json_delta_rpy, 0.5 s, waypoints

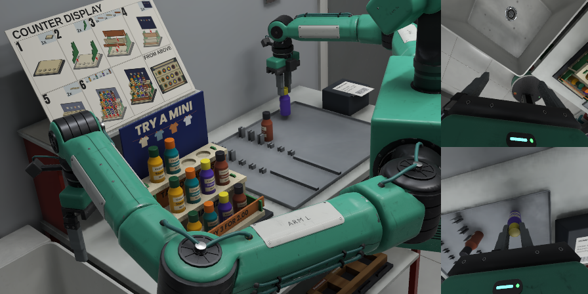R 526 -717 106, 0 1 -100, -47 -88 0, 23. L 617 342 260, 0 0 -100, 0 -100 0, 110. Base. Camera 35 1181 939, 32 -83 -46, -94 -32 -8

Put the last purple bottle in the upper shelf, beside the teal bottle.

{"right": {"position": {"x": 4.2, "y": 67.9, "z": 68.7}, "rotation": {"roll": 0.1, "pitch": 0.0, "yaw": 21.7}, "grip": 0.01}, "left": {"position": {"x": -0.2, "y": 0.2, "z": 0.1}, "rotation": {"roll": -0.1, "pitch": 0.0, "yaw": 0.0}}}
